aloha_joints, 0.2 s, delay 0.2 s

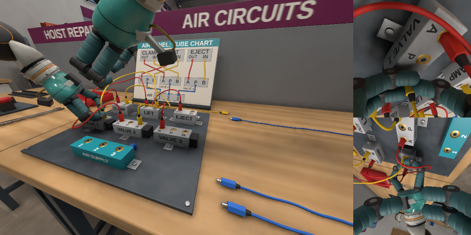R joints 106 40 -84 113 -123 44 123, 449 137 1032, 40 63 -67, -92 25 -30, 20, tips 0 -19 129, 12 18 131, -12 18 130. L joints 77 76 -79 96 -73 40 37, 547 237 900, 32 -47 -82, 94 22 24, 0, tips 0 9 129, 12 0 128, -12 -13 132. Torso joints 474. Base. Head 0 26. Camera 200 0 1057, 90 0 -43, 0 -100 0
[1.338, 1.319, -1.372, 1.681, -1.280, 0.693, 0.654, 0.00, 0.000, 0.009, 0.129, 0.012, 0.000, 0.128, -0.012, -0.013, 0.132, 1.852, 0.696, -1.474, 1.978, -2.142, 0.770, 2.150, 0.16, 0.000, -0.019, 0.129, 0.012, 0.018, 0.131, -0.012, 0.018, 0.130, 0.474, 0.000, 0.000, 0.000, 0.001, 0.449]

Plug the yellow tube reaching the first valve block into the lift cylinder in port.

[1.349, 1.320, -1.370, 1.681, -1.280, 0.710, 0.663, 0.17, 0.000, 0.020, 0.129, 0.012, -0.018, 0.131, -0.012, -0.018, 0.131, 1.864, 0.708, -1.466, 1.983, -2.117, 0.772, 2.138, 0.16, 0.000, -0.019, 0.129, 0.012, 0.019, 0.130, -0.012, 0.019, 0.130, 0.474, 0.000, 0.000, 0.000, 0.001, 0.449]
